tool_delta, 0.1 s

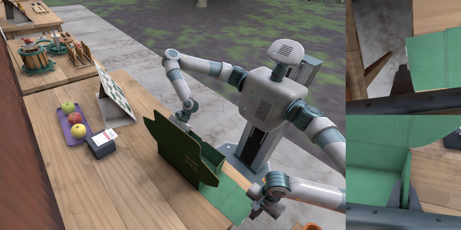R 1 837 705, -48 75 -45, -68 1 73, 14. L 381 856 348, -1 100 0, -67 -1 74, 0. Base. Camera 868, 3 66 75, 100 -5 0

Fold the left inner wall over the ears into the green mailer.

R497503516499507500499 L502515494500500500500 B500500500
